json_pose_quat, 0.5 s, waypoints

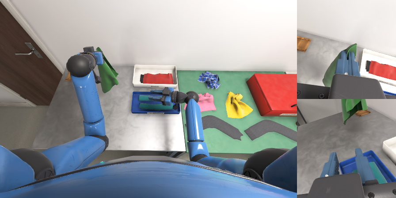R 505 -20 225, 28 91 -31, 96 -29 0, 34. L 607 250 438, 85 8 -53, 9 -100 0, 2. Base. Head 0 60. Camera 97 0 891, 50 0 -87, 0 -100 0
{"right": {"position": [0.505, -0.020, 0.225], "rotation": [0.351, -0.650, -0.481, -0.473], "gripper": 0.034}, "left": {"position": [0.607, 0.250, 0.438], "rotation": [0.021, -0.872, -0.042, -0.487], "gripper": 0.002}, "base": [0.000, 0.000, 0.000], "head": [-0.001, 1.050]}

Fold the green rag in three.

{"left": {"rotation": [0.021, -0.872, -0.041, -0.487], "gripper": 0.000}}
